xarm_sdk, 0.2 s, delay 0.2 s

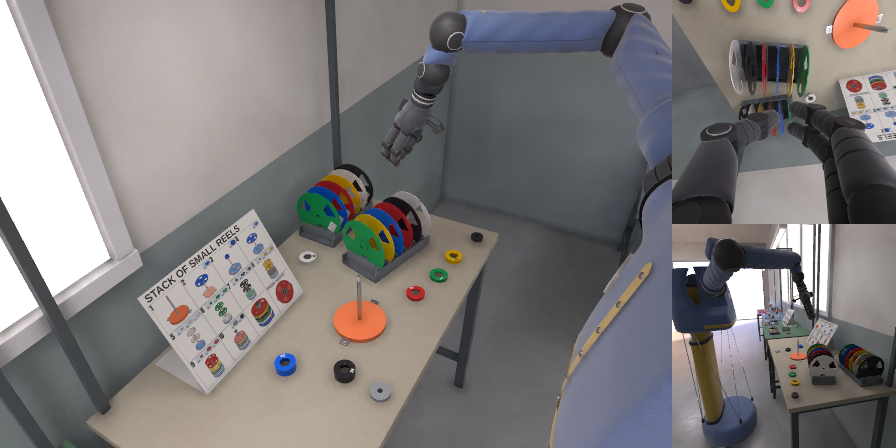R 719 -494 403, 34 -3 -94, 23 97 6, 11, tips 0 -18 177, 15 16 178, -15 16 178. Base. Camera 208 611 1040, 45 -68 -58, -85 -52 -4
arm.set_servo_cartesian([718.6, -494.3, 402.7, 176.5, 19.8, 165.5])
arm.set_gripper_position(64)
arm.move_thumb(0.0, -17.9, 176.7)
arm.move_index(15.2, 16.0, 178.0)
arm.move_middle(-15.2, 16.0, 178.0)
base.move(0.0, 0.0, 0.0)

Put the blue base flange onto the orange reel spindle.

arm.set_servo_cartesian([719.0, -494.4, 339.8, 176.7, 20.1, 166.0])
arm.move_thumb(0.0, -17.4, 175.9)
arm.move_index(15.2, 15.6, 177.7)
arm.move_middle(-15.2, 15.6, 177.7)
